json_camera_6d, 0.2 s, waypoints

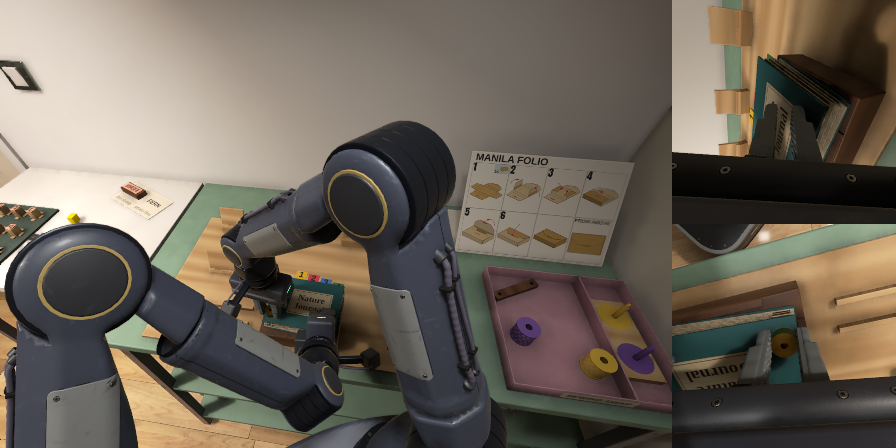R -141 185 680, 0 70 71, -96 -20 21, 23. L -22 195 660, 5 -19 98, -3 98 20, 12. Base. Camera 714, 0 -70 -71
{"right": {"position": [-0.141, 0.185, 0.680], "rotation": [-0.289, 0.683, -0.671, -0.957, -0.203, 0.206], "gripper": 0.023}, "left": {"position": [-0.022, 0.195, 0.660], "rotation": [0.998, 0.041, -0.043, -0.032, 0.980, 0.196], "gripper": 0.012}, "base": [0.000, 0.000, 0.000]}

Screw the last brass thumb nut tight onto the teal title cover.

{"right": {"position": [-0.141, 0.184, 0.680], "rotation": [-0.286, 0.683, -0.672, -0.958, -0.200, 0.204], "gripper": 0.011}, "left": {"position": [-0.022, 0.196, 0.662], "rotation": [0.998, 0.040, -0.042, -0.031, 0.981, 0.192], "gripper": 0.013}, "base": [0.000, 0.000, 0.000]}
